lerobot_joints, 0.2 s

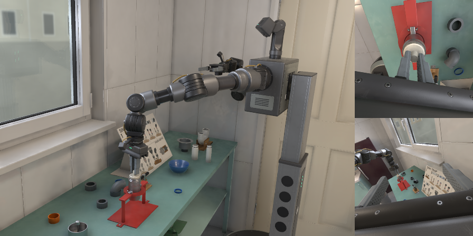R joints 53 25 -21 140 -65 -18 -75, 445 -17 561, 35 94 -7, 93 -35 -9, 110. L joints 89 71 -119 46 -68 20 -34, 388 764 201, 0 -1 -100, 98 -22 0, 14. Torso joints 848. Camera -394 1822 779, 47 -84 -25, -87 -50 5
{"right_j1.pos": 52.7, "right_j2.pos": 25.1, "right_j3.pos": -20.8, "right_j4.pos": 139.7, "right_j5.pos": -65.0, "right_j6.pos": -17.7, "right_j7.pos": -74.7, "right_grip.pos": 100, "left_j1.pos": 89.0, "left_j2.pos": 70.9, "left_j3.pos": -118.9, "left_j4.pos": 46.1, "left_j5.pos": -67.6, "left_j6.pos": 20.2, "left_j7.pos": -33.6, "left_grip.pos": 13, "t1.pos": 847.7}

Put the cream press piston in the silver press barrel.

{"right_j1.pos": 52.7, "right_j2.pos": 25.2, "right_j3.pos": -20.8, "right_j4.pos": 139.8, "right_j5.pos": -65.0, "right_j6.pos": -17.7, "right_j7.pos": -74.7, "right_grip.pos": 100, "left_j1.pos": 85.0, "left_j2.pos": 70.1, "left_j3.pos": -118.3, "left_j4.pos": 45.0, "left_j5.pos": -64.3, "left_j6.pos": 21.6, "left_j7.pos": -32.4, "left_grip.pos": 0, "t1.pos": 847.7}
